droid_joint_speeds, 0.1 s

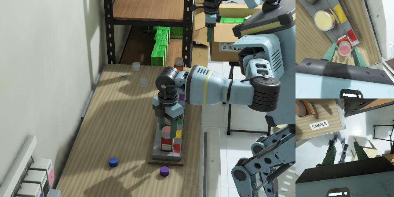R joints 139 15 -91 106 -69 89 -119, 398 -4 180, -1 0 -100, 50 -86 0, 56. L joints 100 127 -72 109 101 -90 -121, 190 648 126, -1 0 -100, -97 26 1, 52. Torso joints 386. Base. Camera -514 1706 1102, 50 -67 -55, -80 -59 -1

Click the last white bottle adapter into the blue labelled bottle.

[0.00, 0.00, 0.00, 0.00, 0.00, 0.00, 0.00, 0.49, -0.04, 0.01, 0.19, -0.04, 0.07, -0.15, -0.01, 0.53, 0.000, 0.000, 0.000, 0.00]
